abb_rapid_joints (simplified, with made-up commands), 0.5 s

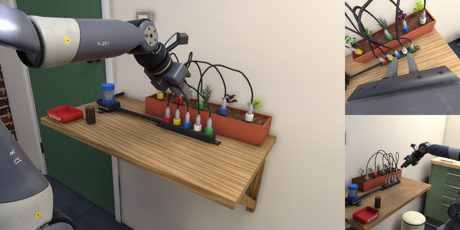R joints 1 -4 94 -8 46 11, 495 -32 1015, 70 -11 -70, -16 -99 0, 27. Torso joints 284. Base. Camera -72 -377 1210, 77 52 -37, 57 -82 4
MoveAbsJ [1.3,-4.5,94.1,-7.9,45.6,10.9], v10, fine, tool0;
g_MoveTo 27.2;
Set_torso [284.2];
Set_base [0.0,0.0,0.0];

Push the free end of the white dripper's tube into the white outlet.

Stop;
